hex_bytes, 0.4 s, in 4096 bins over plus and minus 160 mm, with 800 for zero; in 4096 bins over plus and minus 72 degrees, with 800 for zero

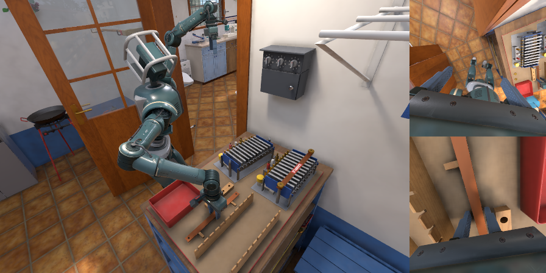R -25 751 497, 0 100 0, -68 0 73, 31. L 29 235 1233, 0 100 0, 14 0 -99, 110. Base. Camera 1683, -5 57 82, 100 9 0

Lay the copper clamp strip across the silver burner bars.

8017FE80580080080AFFC800800800800800800000800800800
